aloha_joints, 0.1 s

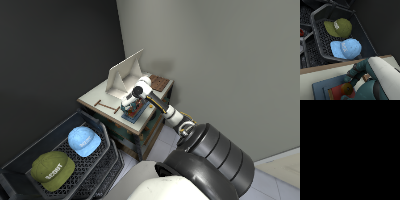R joints 14 36 117 66 -93 -33, 440 -278 69, 1 -1 -100, 53 85 0, 25, tips 14 27 124, 24 67 126, 6 67 125, -10 41 65, -21 39 58. Torso joints 378. Base. Head -46 45. Camera 63 -72 603, 48 -50 -72, -72 -70 1
[0.249, 0.635, 2.036, 1.144, -1.627, -0.570, 0.26, 0.014, 0.027, 0.124, 0.024, 0.067, 0.126, 0.006, 0.067, 0.125, -0.010, 0.041, 0.065, -0.021, 0.039, 0.058, 0.378, 0.000, 0.000, 0.000, -0.800, 0.779]

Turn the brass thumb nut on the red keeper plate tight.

[0.248, 0.639, 2.035, 1.146, -1.624, -0.569, 0.17, 0.015, 0.031, 0.124, 0.023, 0.061, 0.125, 0.006, 0.063, 0.125, -0.010, 0.040, 0.066, -0.021, 0.039, 0.059, 0.378, 0.000, 0.000, 0.000, -0.799, 0.779]
